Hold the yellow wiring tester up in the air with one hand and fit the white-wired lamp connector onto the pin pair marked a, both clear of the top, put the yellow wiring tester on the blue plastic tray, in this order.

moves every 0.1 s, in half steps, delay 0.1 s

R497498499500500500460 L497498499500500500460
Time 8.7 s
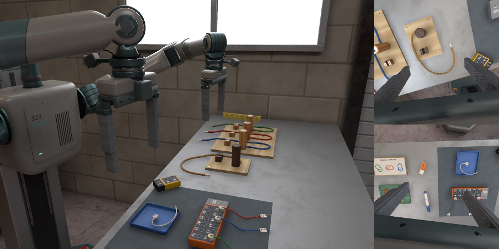C519 R471568394500600500549500587128e388515378 L525582517500600500451500413128e485529591

R496502502500502500460 L495500498497504499460
R497508506502506499460 L492506493496510500460
R498516513503512501460 L486512487491520500479
R498522517503516501460 L481520481487528500500
R498530522504522503476 L478526476482536501500
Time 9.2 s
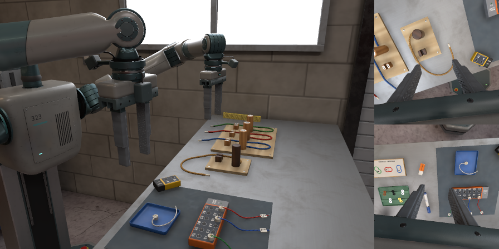C519 R471569395500600501552499585046e388516378 L524583516500600497446497416074e485530592

R499536528505528502500 L475530475478542501500
R499542532505532502500 L471532472475546500500
R499546535507534501500 L470532471475546500500
R499548535507534501500 L469532472475546500500e503536523
R499548535508534502500 L468532470475546500500
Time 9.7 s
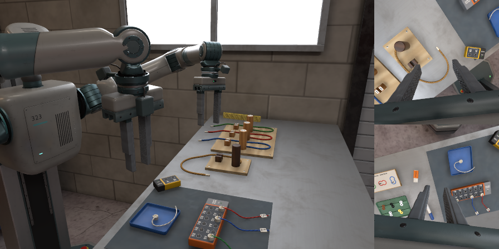C519 R472577401499600504568498574032e389518378 L519590510497598483424486436074e486537598

R500548534508536502500 L468532470475548500500
R500548534508536502500e512512500 L468532470476548502500
R500550534507536501500 L469532472476548502500
R500548534507534501500 L469532472476546502500
R499548535507534501500 L467532473475546500500
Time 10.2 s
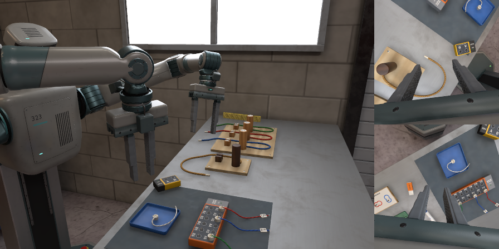C519 R472587407499600509583496555032e391520377 L513597505488594470408478467074e487545602

R500548537508536502500 L467530473475546500500
R499548535506536503500 L467530473475546500500
R501548536506536503500 L467530473477548499500
R500548534507534501500 L467532473477548499500e511534492
R501548536507534501500 L465532473475548500500e512534489
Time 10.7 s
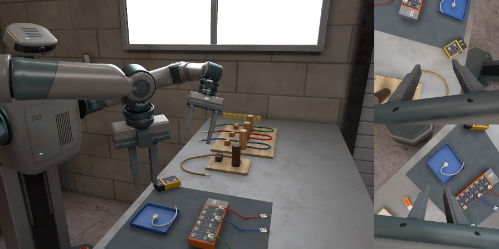C519 R473597414500599513594496533032e392522376 L507603499476589460403475501074e488553603

R500548534507536501500 L465532473476546502500
R500548534508536502500e515510506 L465530473475546500500
R500548534508536502500 L466530475475546500500
R500548534508534502500 L466530475475546500500
R500548534507534501500 L464530476476548502500
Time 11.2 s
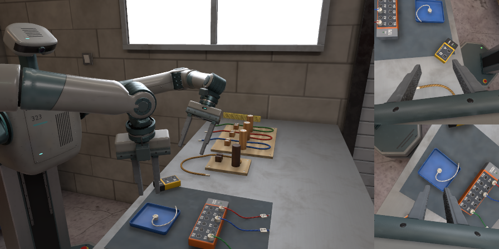C519 R474607421502598518599496509032e394524377 L501610494463582456409478536074e490560602

R500548534507536501500 L464530476478548501500
R502548533505536502500 L465532478478548501500e518536463
R500548534506536503500 L465532478475546500500e516534466
R500548534508534502500 L465532478475546500500
R500548534507534501500 L466532480475546500500
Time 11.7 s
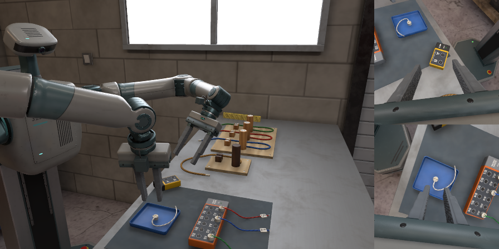C519 R474617428506598521599498485032e397525378 L495616490448574458426486566074e493568596

R501542531507532501500 L468530479478546501500
R501536527505528502500 L469528481478542501500
R500528521505522502500 L474524485482536501500
R500522516503518501500 L477520487484530500500
R498516513502512499500 L484512491488522500500
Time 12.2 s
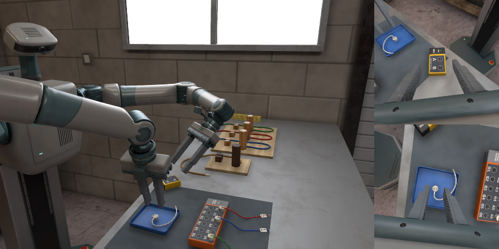C519 R475625434509597524594500465032e400527379 L489623486435568465450498587074e497576587

hold
hold
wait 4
L496498500
R496496497 L495496498
hold
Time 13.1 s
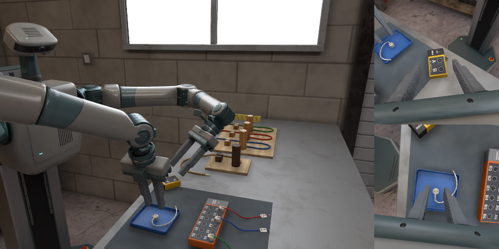C519 R475627435510597524593500462032e400527380 L488624486434567466455500589074e497577586

hold
hold
R497500499 L496500500
R498508501 L492508498
R498516501 L486518496
R496524502e514514504 L482528492e502508492
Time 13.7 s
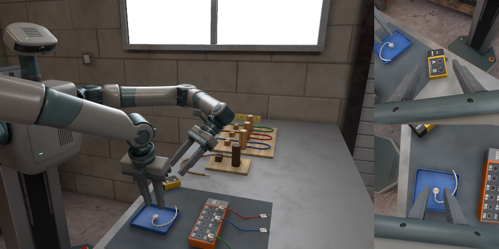C519 R475627435510597524593500462032e400527380 L487624485434567466455500589074e497578586

R496530502501500502500e514516504 L478536489502500499500
R496532500 L475540488
R497534499 L475542488
R499530498 L475538488
R498526501 L479532491
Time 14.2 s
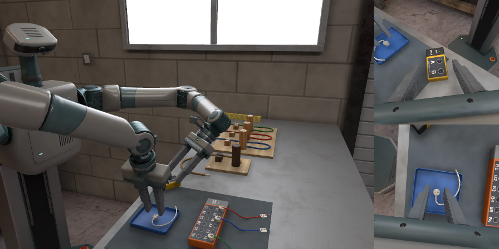C519 R475633435509597524593501462032e402529380 L484631484434567467455500589074e497580585

R498518501 L485522492
hold
hold
hold
hold
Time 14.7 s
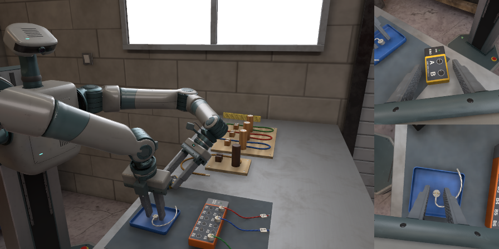C519 R475636435509597524593501462032e403531380 L481635482434567467455500589074e497582584

R497498499500500500468 L498498501500500500460
L498498501500500500460
L498498501500500500460
L497498499500500500490
R497496499 L497496499500500500490
R497480499502504499500 L497486499500500500490
R497460499502510499500 L496474497500498500500
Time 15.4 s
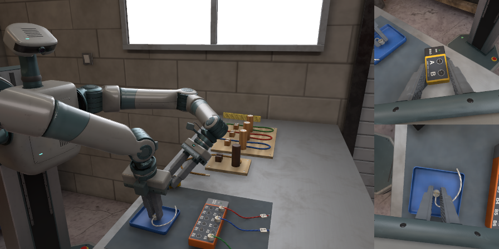C519 R475636435509597524593501462016e403531380 L481635482434567467455500589049e497582585

R497428499500518500500 L495460487500494500500
R497406499500526500500 L491454475500488500500
R497404495500536500500e468432517 L487460455500478500500e503478494
R495418491500542500500e468436517 L485472440500470500500
R493438488500548500500e470454507 L483486427500462500500
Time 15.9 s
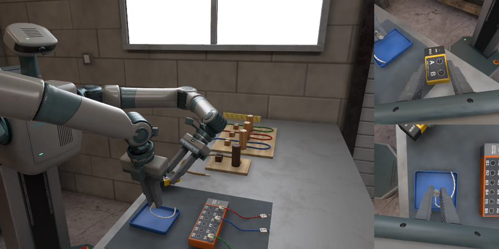C519 R475624435513597523587500451016e399523381 L481629479436567463450500587049e497580585

R492450486500550500500e472466504 L483490423500460500500
R491460484500550500500e475472500 L482494421500458500500
R490464482500550500500e476480497 L482494421500460500500
R489466483500552500500e479476503 L485494422499460498500
R489468483500552500500e480480502 L485494422499460498500
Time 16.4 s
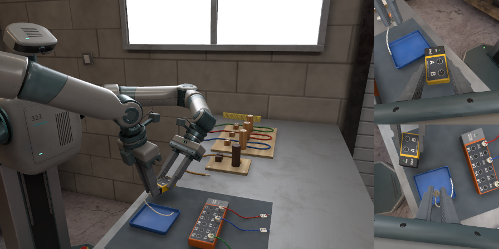C519 R474614432519597518566501425016e392514382 L478628464447568448429499571049e498577583

R489468483500552500500e483482502 L485492422497458499500
R489470483500552500500e485480506 L484492424498458501500
R489470483498552501500e486486503 L484492424498458501500
R490468482500552500500e488482507 L484492424500460500500
R489468483500552500500e489478513 L484494424499460498500
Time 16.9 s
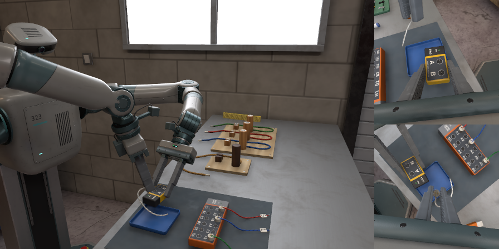C519 R472608429524597510536501407016e388510383 L475627449464567436413499548049e499571577

R489468483500552500500e489478513 L484490424499460498500
R490470485497550499500e491484509 L483484427499462498500
R490472485497548499500 L485474431500464500500
R491476487500540500500 L485456435498468501500
R493480490500530500500 L488438445498472501500
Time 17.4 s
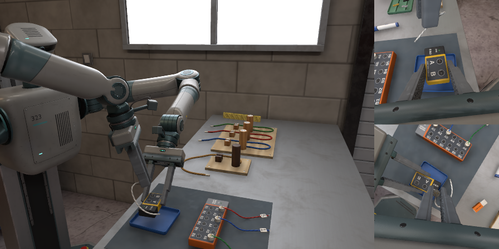C519 R471602426526597501501500400016e385505385 L473625434483568429403500524049e500557563

R493488495500518500500 L491422459
L492420473
L494430485
R498498501 L495448491
L498466496
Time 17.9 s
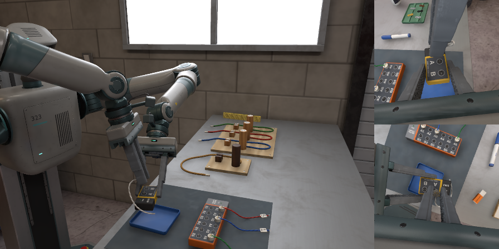C519 R470600424526597497488500401016e384503387 L471612426491567427401500512049e498549556

hold
hold
hold
L498496501
hold
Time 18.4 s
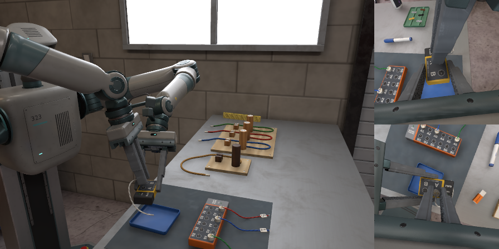C519 R470600424526597497488500401016e384503387 L471608426491567427401500512049e498547556

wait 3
R499498503
hold
hold
R498504501
R498508501497498499500
R498510501
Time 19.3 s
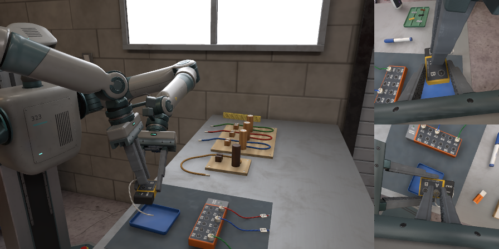C519 R470600424526597497488500401016e384503387 L471608426491567427401500512049e498547556

R496510502
R496508502
R496508502
R498506501
hold
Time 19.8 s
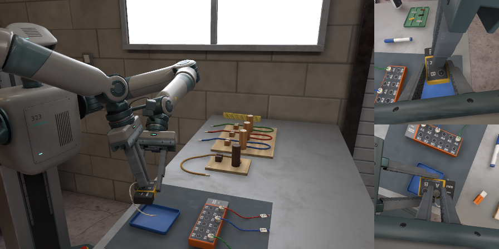C519 R470602425526597496489499401016e385503387 L471608426491567427401500512049e498547556

R499504503
R497504504
R497504504
R498506501
R497508499 L497494499
R498510496e508524482
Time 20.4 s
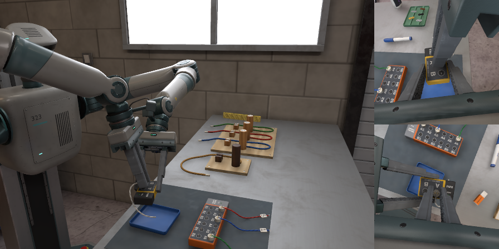C519 R470603425526596496489499401016e385503388 L471609426491568427401500512049e498547556

R498516496503500501500e509532475 Le499496498
R497522499e512538471
R497526499503500501500
R498526501
R496524502
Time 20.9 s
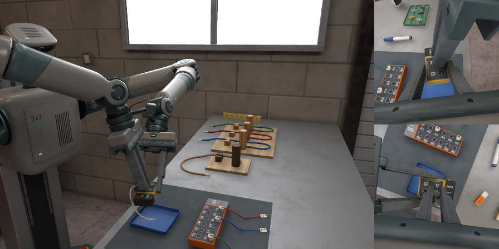C519 R470604424526596497489500401016e386507384 L471609426492568428401500512049e498546555

hold
R496508502
R496498502498500501500
R496490502
R497486504496500502500
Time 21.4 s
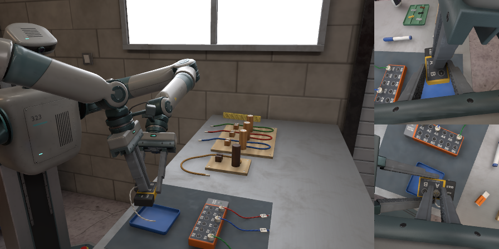C519 R470605424526596497489500401016e386508384 L471609426492568428401500512049e497546555

hold
R497494504
hold
hold
R497498504502500499510
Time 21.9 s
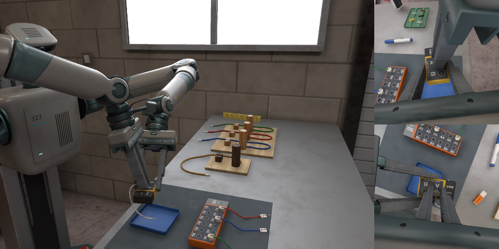C519 R470603424526597495489498401016e386507385 L471608425491567426401500512049e497546556

R497498504502500499508
hold
hold
R498494501
R498480501 L498510501500504500500
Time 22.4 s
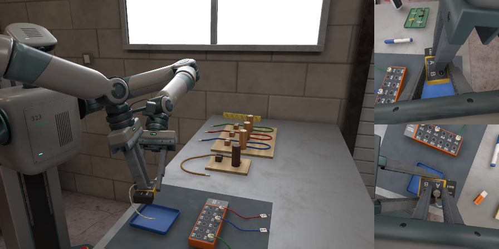C519 R470604425526596496489499401024e386507385 L471608425491567426401500512049e498546556

R495464496 L498516501500510500500
R485454472 L498530501500520500500
R470452446 L498542501500528500500
R459458420 L498562501500534500500
R453464409e427510449 L498578501500536500500
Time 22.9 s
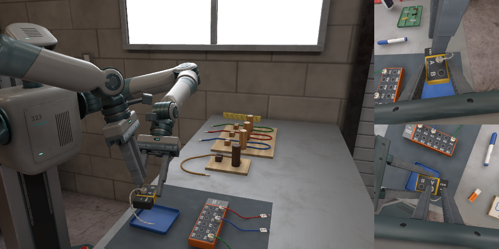C519 R468597420526596496489499401024e381506382 L471613426483567428403500523049e499550556

R457474416 L500588509500528500500
R465480435 L505588522e508576507
R476488461 L513566541e505556534
L519544556e502534549
R494494494498500501500 L517528552
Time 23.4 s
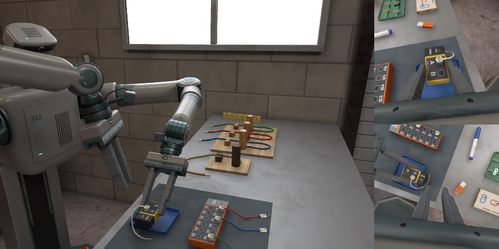C519 R461593406526596496489499401024e368507374 L473629429473567431407500537049e501565557

L512524539
L507524521
L502522508
L499514503
hold
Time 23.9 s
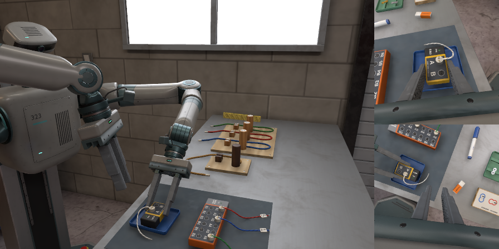C519 R461592405526597496489499401024e368507373 L475634435473567431407500537049e501570564

hold
hold
L498500501502502499519
hold
hold
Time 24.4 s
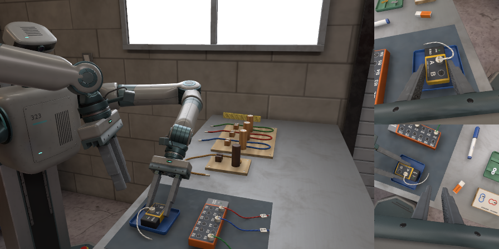C519 R461592405526597496489499401024e368507374 L475634435473567431407500537066e501570564

L498498501500500500500
L499490507
L504478516
L509456529
L516434542
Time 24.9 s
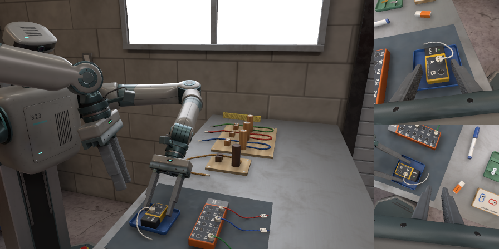C519 R461592405526597496489499401024e368507374 L476633436472567432407500537068e501570565

L517412548e491462555
L516398550e488454554
L514398542
L509412534
L505440522
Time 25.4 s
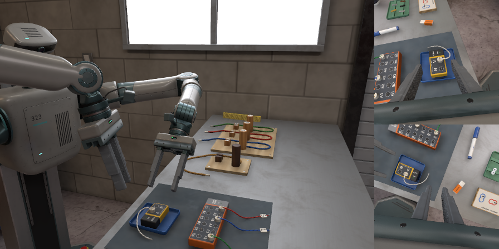C519 R461592406526597496489499401024e368507374 L479616445473567431407500537068e499563575

L502466512
R498500501
L499492503
hold
hold
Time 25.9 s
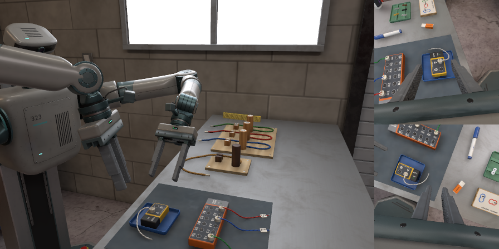C519 R461592406526597496489499401024e368508374 L480610447472567432407500537068e498560578

hold
hold
hold
hold
hold
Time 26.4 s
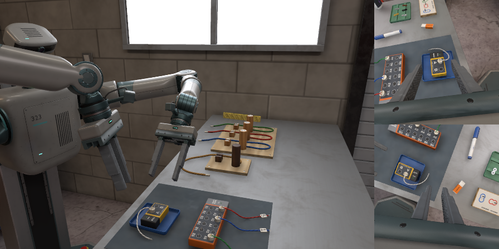C519 R461592406526597496489498401024e368508374 L480610447472567432407500537068e498560578

hold
hold
hold
hold
hold
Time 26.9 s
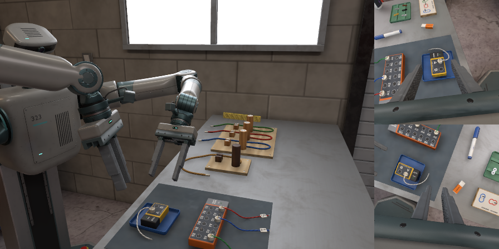C519 R461592406526597496489498401024e368508374 L480610447472567432407500537068e498560578

done
